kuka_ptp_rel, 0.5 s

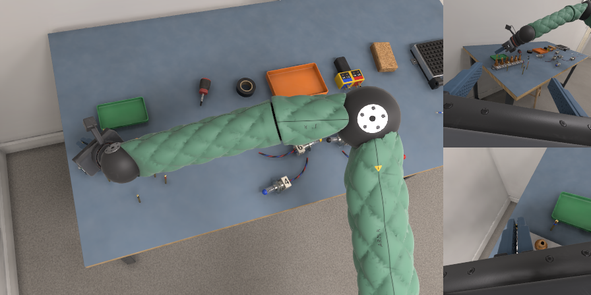R joints -53 141 45 102 -120 43 81, 946 -249 112, 75 -1 -66, -1 -100 0, 4. L joints 49 46 -25 111 119 -54 140, 754 179 245, 19 -98 -7, -98 -18 -6, 110. Torso joints 448. Camera 524 -105 998, 15 -38 -91, -79 -60 12

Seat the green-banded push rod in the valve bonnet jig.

R: PTP_REL {A1 -2.04, A2 -0.03, A3 -0.18, A4 0.28, A5 -3.40, A6 -0.28, A7 2.68}
R: GRIP(0.0)
